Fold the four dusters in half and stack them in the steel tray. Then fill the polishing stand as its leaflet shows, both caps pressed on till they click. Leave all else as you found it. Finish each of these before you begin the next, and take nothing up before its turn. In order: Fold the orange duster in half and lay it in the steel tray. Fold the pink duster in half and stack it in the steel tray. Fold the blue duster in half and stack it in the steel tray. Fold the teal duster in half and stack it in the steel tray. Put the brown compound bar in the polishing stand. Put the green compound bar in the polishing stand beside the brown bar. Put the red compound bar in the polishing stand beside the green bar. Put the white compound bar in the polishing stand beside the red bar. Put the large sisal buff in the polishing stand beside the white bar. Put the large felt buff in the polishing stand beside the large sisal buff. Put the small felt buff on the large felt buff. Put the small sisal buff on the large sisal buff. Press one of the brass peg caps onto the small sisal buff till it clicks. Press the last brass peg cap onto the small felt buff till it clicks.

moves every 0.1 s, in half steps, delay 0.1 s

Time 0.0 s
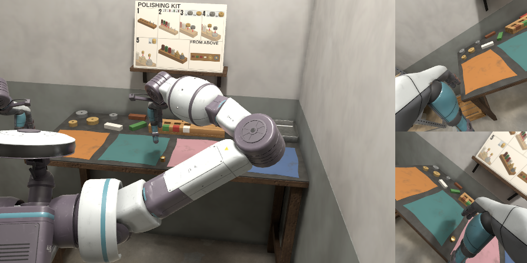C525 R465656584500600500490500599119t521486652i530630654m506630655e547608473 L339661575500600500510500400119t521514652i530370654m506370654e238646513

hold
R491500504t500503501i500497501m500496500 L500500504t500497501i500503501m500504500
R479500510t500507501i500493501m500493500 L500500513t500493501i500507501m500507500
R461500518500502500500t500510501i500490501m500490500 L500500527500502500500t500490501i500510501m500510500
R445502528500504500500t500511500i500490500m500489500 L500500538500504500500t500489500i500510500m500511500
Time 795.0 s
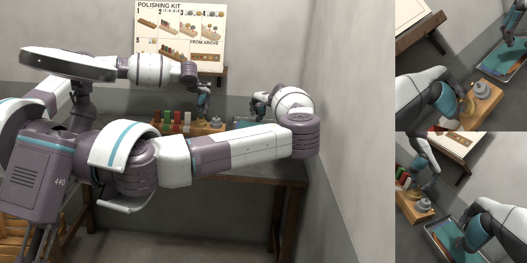C525 R575664651494593537472462588025t521535653i530580655m505581654e580614497 L511667663500600501460501408009t522456652i529428653m506425653e387603615

hold
hold
L497520501
hold
L497522501
hold
Lt504465484m500512496
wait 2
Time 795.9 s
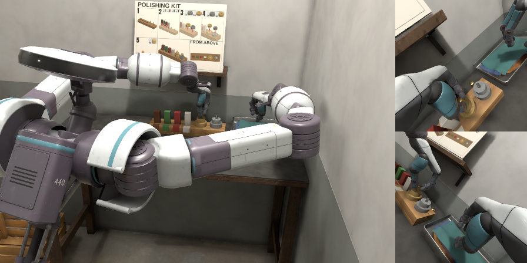C525 R575664651494593537472462588025t521535653i530580655m505581654e580614497 L511667663501600501460501408009t522456652i529428653m505425653e387603615

hold
L497524501
hold
L499526502
hold
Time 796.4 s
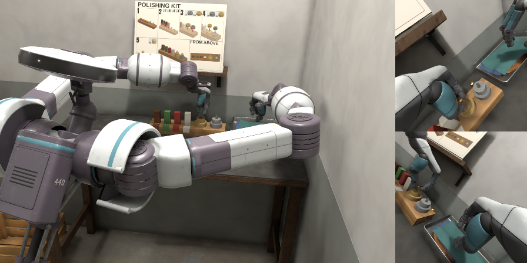C525 R575664651494593537472462588025t521535653i530580655m505581654e580614497 L511667663501600501460501408009t522455652i529428654m505425653e387603615

L497528501
hold
L499530502
L499532502
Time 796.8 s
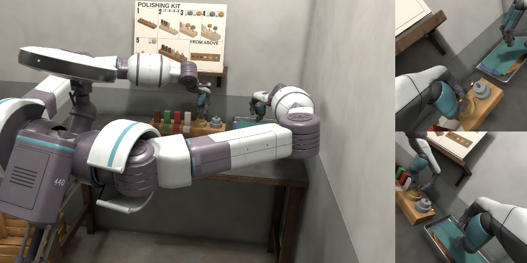C525 R575664651494593537472462588025t521535653i530580655m505581654e580614497 L511667663501600501460502408009t522455652i529428654m505425653e387603615

hold
L499534502
hold
L497534501
L497536501
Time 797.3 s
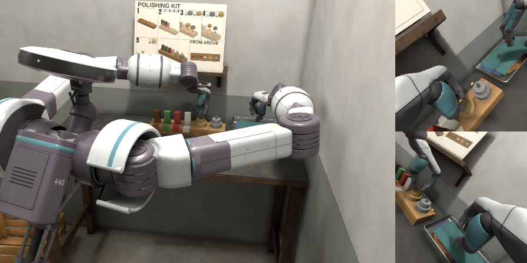C525 R575664651494593537472462588025t521535653i530580655m505581654e580614497 L512668663501600502460502408008t522455652i529428653m505425653e387604615

hold
L499538502
L499540502
hold
L499542502
hold
L497544501
hold
L499546502
hold
L499546502
hold
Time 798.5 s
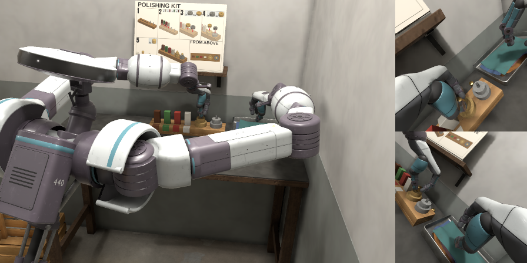C525 R574664651494592538472462588025t521535653i530580655m505581654e580614497 L512668663501600502460502408008t523455652i529429653m505425653e387604615

hold
L497542501
L497536501
L498532504
L498528504
L496524503
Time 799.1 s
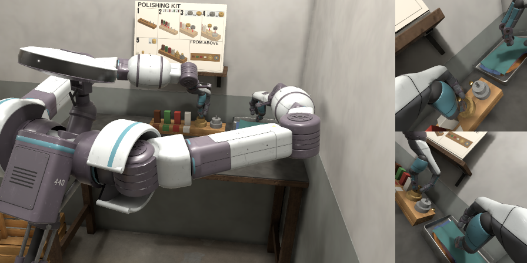C525 R575664651494593537472462588025t521535653i530580655m505581654e580614497 L512668663501600501460502408007t523454651i529429653m504424654e387604615

L496520503
L496518503e498496499
L496514503e498496499
L496510503
L498506504
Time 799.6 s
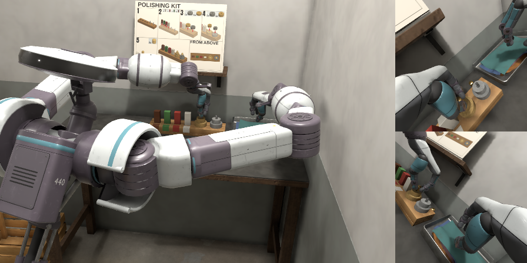C525 R575664651494593537472462588025t521535653i530580655m505581654e580614497 L512668663500600501460501408007t523454652i529429653m504424654e387603615

L496504503
L496500503
L496496503
L496494503
L496494503
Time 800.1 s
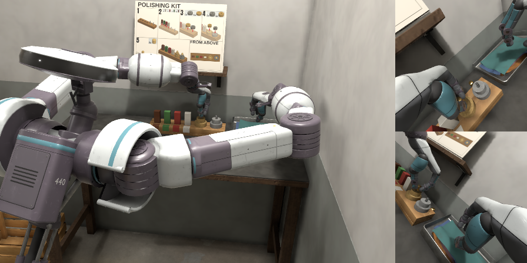C525 R575664651494593537472463588025t521535653i530580655m505581654e580614497 L512668663500600500460500408008t523455652i529429653m504424654e387603615

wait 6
L498498499
hold
hold
hold
L500500500
hold
hold
hold
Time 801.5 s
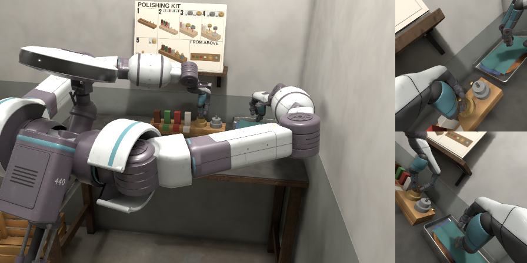C525 R575664651494593537472463588025t521535653i530580655m505581654e580614497 L512668663500600501460501408008t523455652i530429653m505424654e387603615

Lt502477491i500515495m502509496
Lt500493498i500504499m501503499
Lt500501500i500499500m500499500
hold
Li499499500m500499500
Lt500500499
Lt500503500i500497500m500497500
Lt499509500i500491500m500494499
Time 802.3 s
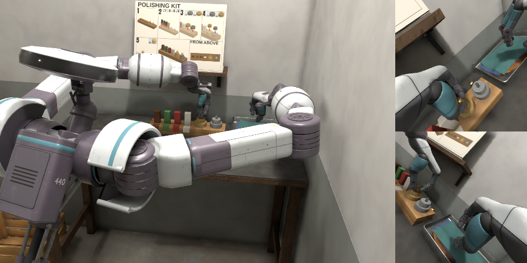C525 R575664651494593537472463588025t521535653i530580655m505581654e580614497 L512668663500600500460500408012t523457652i529427654m504422655e387603615

Lt499514501i500484500m501489499
Lt499511501i500487501m501492500
Lt499506501i500494501m501497500
Li500500501
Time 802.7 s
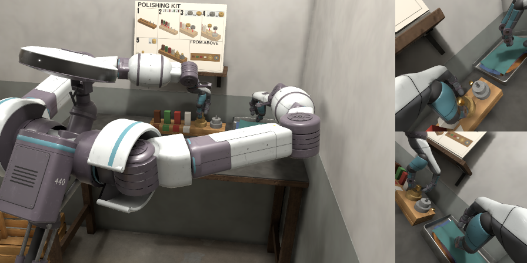C525 R575664651494593537472463588025t521535653i530580655m505581654e580614497 L512668663500600500460500408036t522469653i529413654m505412654e387603615

hold
hold
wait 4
L497488501
L496476503
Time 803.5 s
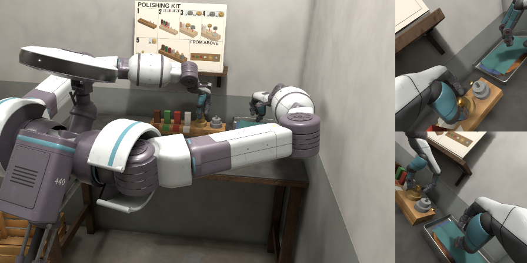C525 R575664651494593537472463588025t521535653i530580655m505581654e580614497 L512668663500600500460500408038t522471653i529413655m505413654e387603615

L497468501
L498470495
L499474484503504499500
L500480473505506498500
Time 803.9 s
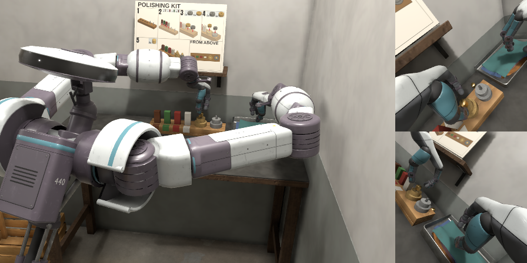C525 R575664651494593537472463588025t521535653i530580655m505581654e580614497 L511662662500600501460501408038t522471653i529413655m505413654e386601614

L499484459506506496500e480482499
L498486447505506496500e480480499
L499490441504506497500e479482498
L500496444504506497500
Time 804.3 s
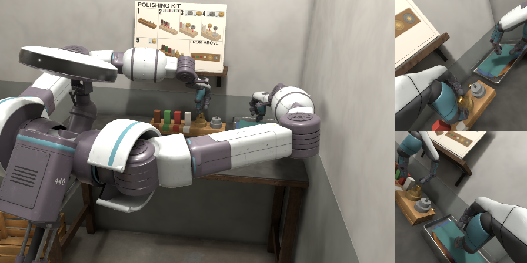C525 R575664651494593537472463588025t521535653i530580655m505581654e580614497 L511658653503600505456506411037t522471653i529413655m505413654e382597614

L501498449504506497500
L501500451505506498500
L501500451505506498500
L502502452504506497500e494494499
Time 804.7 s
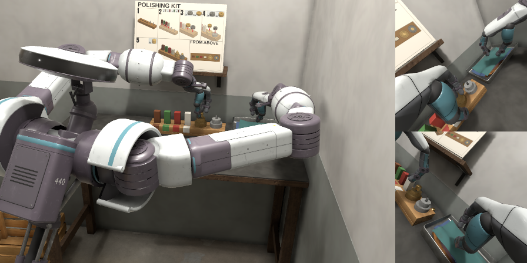C525 R575664652494593537472463588025t521535653i530580655m505581654e580614497 L511658642505599509452511413037t522471653i529413655m505413654e379596614

L502502452504508497500e494494499
L502502452504508497500e494494499
L502504452504506497500e496498500
L502504452504506497500e500500500
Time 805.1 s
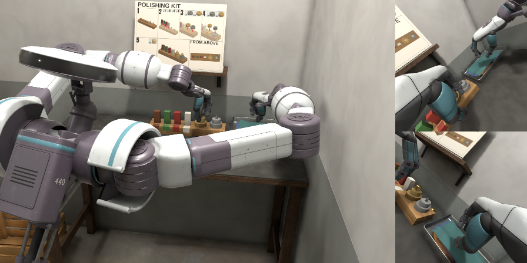C525 R575664651494593537472463588025t521535653i530580655m505581654e580614497 L512658631508599512447515416037t522471653i529413655m505413654e377595614

L503506450504506497500e503498499
L503506450504506497500
L503506454504506497500
L503504463504506497500
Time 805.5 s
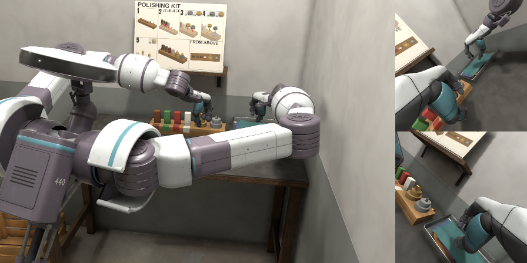C525 R575664651494593537472463588025t521535653i530580655m505581654e580614497 L512659621511598515444519419037t522471653i529413655m505413654e378595614

L503504472503504499500
L502504479503504499500
hold
L499502497
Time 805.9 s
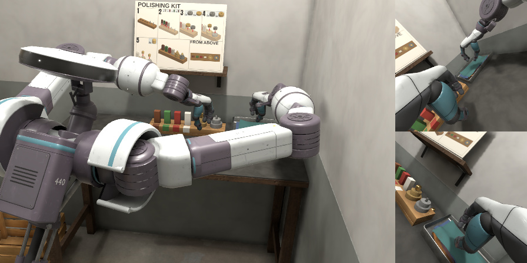C525 R575664651494593537472463588025t521535653i530580655m505581654e580614497 L513660615513598517442521422037t522471653i529413655m505413654e378595614

hold
hold
R498500504500498500500t500498500i500502500m500502500
R495500506499494497500t500494500i500506500m500505500
R493500510497490496500t500494500i500506500m500506500
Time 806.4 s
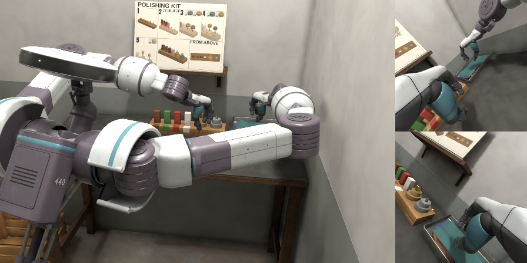C525 R574664652493593537470463588027t521535653i530581655m505582654e580614497 L513660615513598517442521422037t522471653i529413655m505413654e378595614

R490498515496488495500
R486500518496484495500
R483500520496482494500
R483500520496482494500
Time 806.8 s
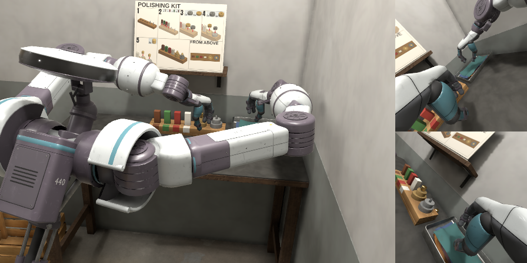C525 R572664655493594534460466585037t521530653i530587655m505587654e578616503 L512660615513598517442521421037t522471653i529413655m505413654e378595614

R483500520495484493500
R485500521495484493500
R485498520495482493500
R486500518496484494500
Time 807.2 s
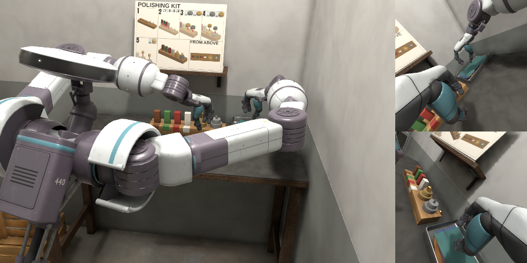C525 R569664659494595530448472580037t521529653i530587655m505587654e574616512 L513660615513598517442521421037t522471653i529413655m505413654e378595614

R487500516498486495500
R492500512497490496500
R494498508497492496500
R497498505
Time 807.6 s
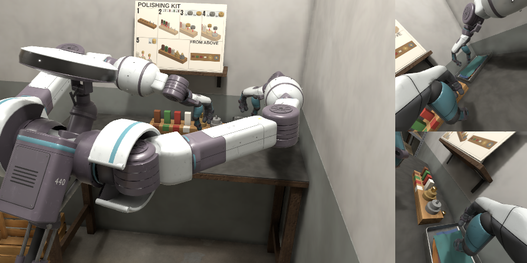C525 R566664662494596527439475576037t521529653i530587655m505587654e571617519 L513660615513598517442521421037t522471653i529413655m505413654e378595614

hold
R500500500
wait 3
R504500497 B500500501
R510500494500502500500 B500500503
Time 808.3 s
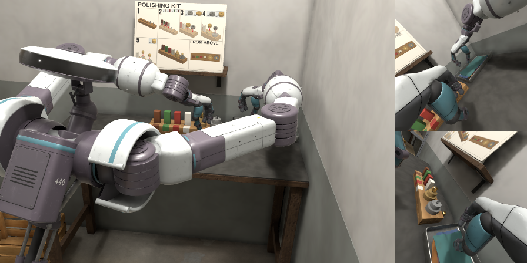C525 R566664662495596527438476575037t521529653i530587655m505587654e570617521 L513660615513598517442521422037t522471653i529413655m505413654e378595614

R518500487 B500500505
R523500481500504500500 B500500508
R532500474500504500500 B500500511
R539500468500506500500 B500500514
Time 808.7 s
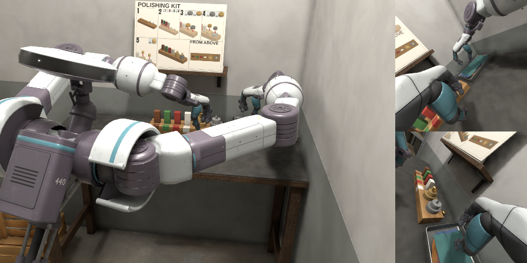C525 R567664662495596527439476575037t521529653i530587655m505587654e570616520 L510660616513598517443521421037t522471653i529413655m505413654e376595614

R547500466500506500500 B500500517
R551500461500508500500 B500500519
R556500457499508502500 B500500520
R560500452499508502500 B500500521
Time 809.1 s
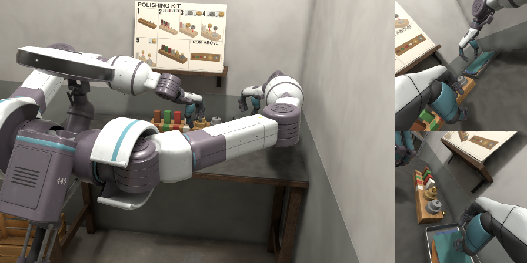C525 R566664662495596527438476575037t521529653i530587655m505587654e572616520 L502660621512598518447521418037t522471653i529413655m505413654e368595612

R563500451500508500500 B500500522
R564500450500508500500 B500500523
R564500450500510500500 B500500523
R562500449498510499500 B500500523
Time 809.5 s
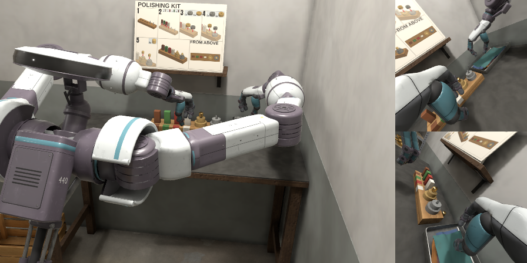C525 R566664662494596527438476575037t521529653i530587655m505587654e573616520 L491660627511598519452521415037t522471653i529413655m505413654e358595609

R563500451498508499500 B500500522
R560500454500508500500 B500500521
R556502457500508500500 B500500520
R551500461500506500500 B500500518
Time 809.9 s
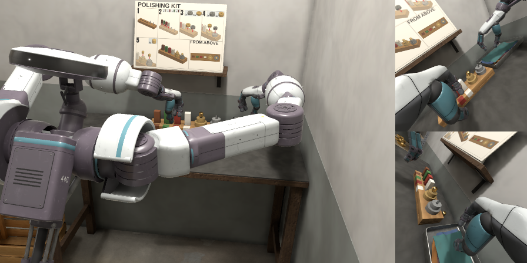C525 R566664663495596527438476575037t521529653i530587655m505587654e574616520 L479660632509598519458521412037t522471653i529413655m505413654e348595605

R544500466500506500500 B500500516
R538500470500506500500 B500500514
R532500476 B500500512
R525500481500504500500 B500500509
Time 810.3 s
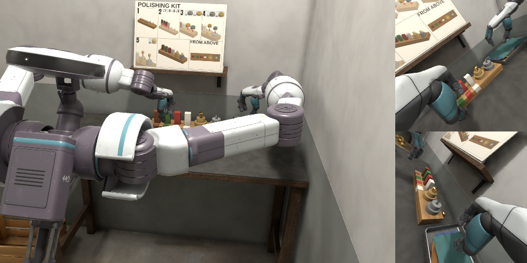C525 R565664663495596527438476575037t521529653i530587655m505587654e574616520 L470660635508598520463521410037t522471653i529413655m505413654e340595602

R515500488 B500500505
R507500495 B500500502
R503500499
hold
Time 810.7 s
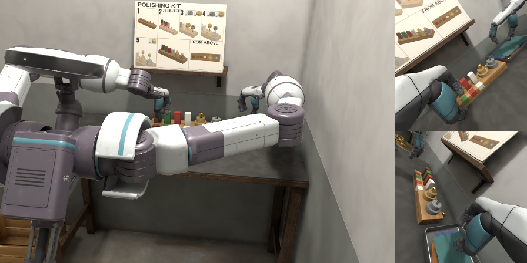C525 R565664663495596527438476575037t521529653i530587655m505587654e575616520 L467660637508598520464521409037t522471653i529413655m505413654e337595601

hold
R499500502500498500500
R497500505498496499500
R493500510499492497500
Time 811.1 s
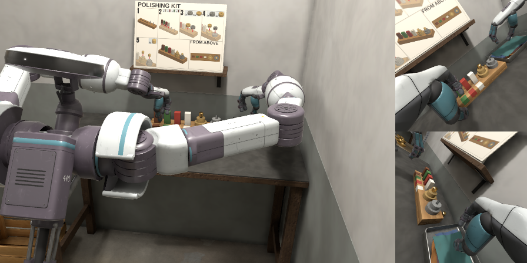C525 R565664663495596527438476574037t521529653i530587655m505587654e574617520 L467660637508598520464521409037t522471653i529413655m505413654e338595601

R492500512499488497500
R491504513497486496500
R489504517496486495500
R486504518496486494500
